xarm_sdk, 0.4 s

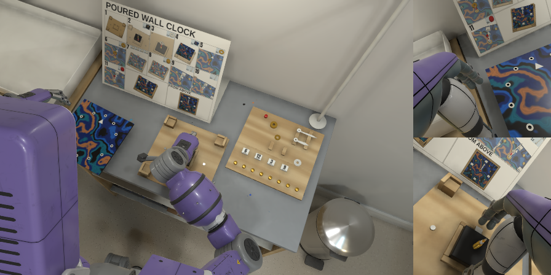R 477 -72 40, 1 0 -100, 99 -12 1, 71, tips 15 4 124, 24 89 125, 7 90 125, -10 41 61. L 473 356 75, -6 -25 -97, -99 15 2, 89, tips 15 5 125, 21 -99 125, 4 -99 125, -12 -100 122. Base. Camera 152 -238 1033, 37 11 -92, 28 -96 0
right.set_servo_cartesian([477.5, -71.6, 40.0, 179.2, -0.2, 83.3])
right.set_gripper_position(625)
right.move_thumb(15.4, 4.0, 124.3)
right.move_index(23.8, 89.1, 125.2)
right.move_middle(6.6, 90.0, 124.8)
right.move_ring(-10.3, 41.1, 60.8)
left.set_servo_cartesian([473.0, 355.7, 75.1, 178.9, -14.9, -98.4])
left.set_gripper_position(790)
left.move_thumb(15.1, 5.1, 124.9)
left.move_index(21.0, -99.0, 125.3)
left.move_middle(4.1, -99.4, 125.5)
left.move_ring(-12.5, -100.1, 121.6)
base.move(0.0, 0.0, 0.0)

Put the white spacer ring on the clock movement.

right.set_servo_cartesian([478.0, -71.5, 79.1, 179.3, -0.2, 83.4])
right.set_gripper_position(638)
right.move_thumb(15.5, 2.6, 124.3)
right.move_index(23.8, 89.9, 125.1)
right.move_middle(6.5, 91.2, 124.8)
right.move_ring(-10.3, 40.2, 65.2)
left.set_servo_cartesian([473.0, 355.7, 75.0, 178.9, -14.9, -98.4])
left.set_gripper_position(791)
left.move_thumb(15.3, 5.3, 124.8)
left.move_index(21.0, -98.9, 125.0)
left.move_middle(4.0, -99.0, 125.8)
left.move_ring(-12.5, -99.4, 121.6)
base.move(-0.1, 0.2, 0.0)
